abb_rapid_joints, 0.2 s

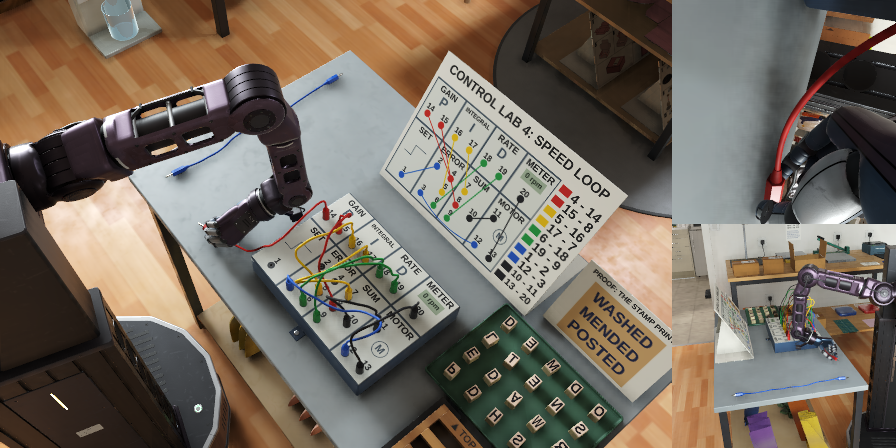R joints 24 111 -114 104 -3 66 -68, 62 -353 9, 62 54 -57, -67 74 -4, 10, tips 13 23 104, 13 55 105, 5 36 63, -8 33 56, -18 33 50. Torso joints 581. Base. Camera -690 -292 1170, 49 -21 -85, -39 -92 1
MoveAbsJ [24.0,110.8,-114.0,104.0,-2.9,66.2,-67.9], vmax, fine, tool0;
g_MoveTo 9.7;
Set_thumb [12.8,23.3,104.2];
Set_index [12.5,54.8,105.2];
Set_middle [5.3,36.4,62.9];
Set_ring [-8.2,33.3,55.8];
Set_little [-17.6,32.6,49.9];
Set_torso [580.9];
Set_base [0.0,0.0,0.0];

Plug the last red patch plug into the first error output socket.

MoveAbsJ [23.9,110.7,-113.9,103.8,-2.9,66.1,-67.6], vmax, fine, tool0;
g_MoveTo 8.5;
Set_thumb [12.9,25.5,104.3];
Set_index [13.0,53.2,105.2];
Set_middle [5.2,36.4,62.9];
Set_ring [-8.2,33.4,55.9];
Set_little [-17.3,32.4,49.8];
